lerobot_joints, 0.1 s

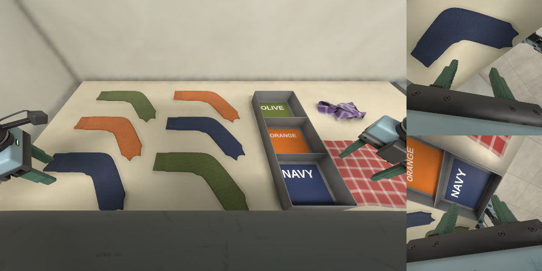R joints 3 91 25 132 95 -94 97, 328 -398 1000, -1 0 -100, -82 -58 0, 65. L joints 91 93 -68 132 91 -89 -15, 325 412 978, 1 0 -100, -81 -58 -1, 62. Torso joints 444. Base. Head 0 54. Camera 166 0 1347, 59 0 -81, 0 -100 0
{"right_j1.pos": 2.9, "right_j2.pos": 90.8, "right_j3.pos": 24.8, "right_j4.pos": 132.1, "right_j5.pos": 94.7, "right_j6.pos": -93.6, "right_j7.pos": 97.2, "right_grip.pos": 59, "left_j1.pos": 91.3, "left_j2.pos": 92.7, "left_j3.pos": -68.2, "left_j4.pos": 132.2, "left_j5.pos": 91.0, "left_j6.pos": -89.4, "left_j7.pos": -14.8, "left_grip.pos": 56, "t1.pos": 444.0, "forward.pos": 0.0, "left.pos": 0.0, "turn_left.pos": 0.0, "pan.pos": 0.0, "tilt.pos": 53.9}

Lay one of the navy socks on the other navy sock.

{"right_j1.pos": 2.9, "right_j2.pos": 90.9, "right_j3.pos": 24.8, "right_j4.pos": 132.1, "right_j5.pos": 94.7, "right_j6.pos": -93.6, "right_j7.pos": 97.3, "right_grip.pos": 59, "left_j1.pos": 88.6, "left_j2.pos": 91.0, "left_j3.pos": -69.8, "left_j4.pos": 138.1, "left_j5.pos": 87.4, "left_j6.pos": -86.9, "left_j7.pos": -7.8, "left_grip.pos": 51, "t1.pos": 444.0, "forward.pos": -0.1, "left.pos": 0.0, "turn_left.pos": 0.0, "pan.pos": 0.0, "tilt.pos": 53.8}
